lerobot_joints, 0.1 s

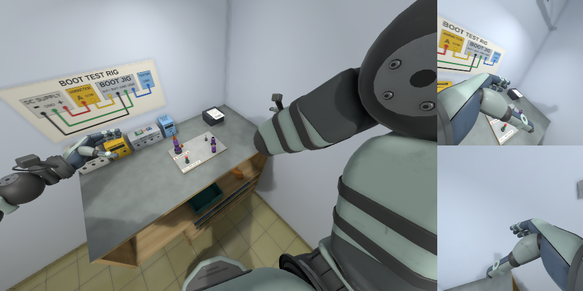R joints 165 -6 5 137 57 25 126, 489 -360 398, 94 -14 -31, -11 -99 12, 81, tips 13 -10 103, 18 89 104, 3 90 105, -11 90 102. L joints 140 80 35 118 -3 -13 -7, 506 196 355, 10 -98 -19, -99 -9 -8, 81, tips 13 10 103, 18 -89 104, 3 -89 105, -11 -90 102. Torso joints 736. Base. Head -15 47. Camera 129 -20 669, 66 -18 -73, -27 -96 0
{"right_j1.pos": 164.6, "right_j2.pos": -5.8, "right_j3.pos": 4.8, "right_j4.pos": 136.7, "right_j5.pos": 57.4, "right_j6.pos": 25.2, "right_j7.pos": 126.4, "right_grip.pos": 100, "right_thumb_x.pos": 12.5, "right_thumb_y.pos": -10.3, "right_thumb_z.pos": 103.3, "right_index_x.pos": 17.8, "right_index_y.pos": 89.0, "right_index_z.pos": 104.3, "right_middle_x.pos": 3.3, "right_middle_y.pos": 89.6, "right_middle_z.pos": 105.3, "right_ring_x.pos": -10.6, "right_ring_y.pos": 89.9, "right_ring_z.pos": 102.2, "left_j1.pos": 139.8, "left_j2.pos": 79.6, "left_j3.pos": 35.4, "left_j4.pos": 117.9, "left_j5.pos": -3.2, "left_j6.pos": -12.8, "left_j7.pos": -7.1, "left_grip.pos": 100, "left_thumb_x.pos": 12.6, "left_thumb_y.pos": 10.3, "left_thumb_z.pos": 103.3, "left_index_x.pos": 17.8, "left_index_y.pos": -89.0, "left_index_z.pos": 104.3, "left_middle_x.pos": 3.3, "left_middle_y.pos": -89.5, "left_middle_z.pos": 105.3, "left_ring_x.pos": -10.6, "left_ring_y.pos": -90.1, "left_ring_z.pos": 102.1, "t1.pos": 735.9, "forward.pos": 0.0, "left.pos": 0.0, "turn_left.pos": 0.0, "pan.pos": -15.4, "tilt.pos": 46.8}

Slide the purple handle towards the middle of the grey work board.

{"right_j1.pos": 164.6, "right_j2.pos": -5.8, "right_j3.pos": 4.8, "right_j4.pos": 136.7, "right_j5.pos": 57.4, "right_j6.pos": 25.3, "right_j7.pos": 126.4, "right_grip.pos": 100, "right_thumb_x.pos": 12.5, "right_thumb_y.pos": -10.3, "right_thumb_z.pos": 103.3, "right_index_x.pos": 17.8, "right_index_y.pos": 89.0, "right_index_z.pos": 104.3, "right_middle_x.pos": 3.3, "right_middle_y.pos": 89.6, "right_middle_z.pos": 105.3, "right_ring_x.pos": -10.6, "right_ring_y.pos": 89.9, "right_ring_z.pos": 102.2, "left_j1.pos": 139.7, "left_j2.pos": 79.5, "left_j3.pos": 35.4, "left_j4.pos": 117.9, "left_j5.pos": -3.3, "left_j6.pos": -12.8, "left_j7.pos": -7.1, "left_grip.pos": 100, "left_thumb_x.pos": 12.6, "left_thumb_y.pos": 10.3, "left_thumb_z.pos": 103.3, "left_index_x.pos": 17.8, "left_index_y.pos": -89.0, "left_index_z.pos": 104.3, "left_middle_x.pos": 3.3, "left_middle_y.pos": -89.5, "left_middle_z.pos": 105.3, "left_ring_x.pos": -10.6, "left_ring_y.pos": -90.1, "left_ring_z.pos": 102.1, "t1.pos": 735.9, "forward.pos": 17.0, "left.pos": 13.2, "turn_left.pos": -5.9, "pan.pos": -15.4, "tilt.pos": 46.8}
